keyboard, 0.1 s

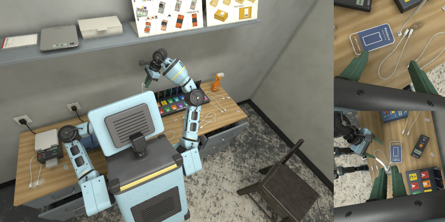R -83 724 770, -38 91 -18, -41 1 91, 10. L -157 1030 647, 14 87 47, 95 0 -30, 76. Base. Camera 2036, 5 78 62, 100 -6 0

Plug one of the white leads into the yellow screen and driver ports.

R> x10 L> d1 f4 w3 e3 x2
